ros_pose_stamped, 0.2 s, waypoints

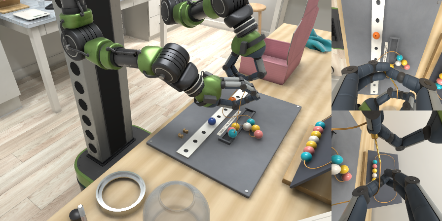R 629 -101 137, 81 57 -10, 9 5 100, 0, tips 0 -3 146, 12 3 147, -12 3 147. L 571 -31 125, 2 -3 -100, 100 2 2, 0, tips 0 7 129, 12 -3 128, -12 -9 131. Base. Camera 805 -717 523, -49 65 -59, 80 60 0
right_pose: {position: {x: 0.6287, y: -0.1012, z: 0.1368}, orientation: {x: 0.344, y: 0.656, z: 0.597, w: 0.307}}
right_gripper: {position: 0.0000}
right_thumb: {thumb_x: 0.0000, thumb_y: -0.0028, thumb_z: 0.1460}
right_index: {index_x: 0.0115, index_y: 0.0031, index_z: 0.1474}
right_middle: {middle_x: -0.0115, middle_y: 0.0033, middle_z: 0.1470}
left_pose: {position: {x: 0.5710, y: -0.0313, z: 0.1247}, orientation: {x: 0.701, y: 0.713, z: -0.003, w: 0.019}}
left_gripper: {position: 0.0000}
left_thumb: {thumb_x: 0.0000, thumb_y: 0.0072, thumb_z: 0.1290}
left_index: {index_x: 0.0115, index_y: -0.0026, index_z: 0.1279}
left_middle: {middle_x: -0.0115, middle_y: -0.0089, middle_z: 0.1314}
base: {forward: 0.0000, left: 0.0000, turn_left: 0.000}

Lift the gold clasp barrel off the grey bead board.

right_pose: {position: {x: 0.6345, y: -0.1250, z: 0.1611}, orientation: {x: 0.364, y: 0.639, z: 0.598, w: 0.319}}
right_thumb: {thumb_x: 0.0000, thumb_y: 0.0075, thumb_z: 0.1410}
right_index: {index_x: 0.0115, index_y: -0.0056, index_z: 0.1435}
right_middle: {middle_x: -0.0115, middle_y: -0.0050, middle_z: 0.1434}
left_pose: {position: {x: 0.5758, y: -0.0237, z: 0.1310}, orientation: {x: 0.697, y: 0.715, z: -0.008, w: 0.049}}
left_thumb: {thumb_x: 0.0000, thumb_y: 0.0030, thumb_z: 0.1267}
left_index: {index_x: 0.0115, index_y: -0.0017, index_z: 0.1272}
left_middle: {middle_x: -0.0115, middle_y: 0.0030, middle_z: 0.1224}
base: {forward: 0.0000, left: -0.0001, turn_left: 0.000}
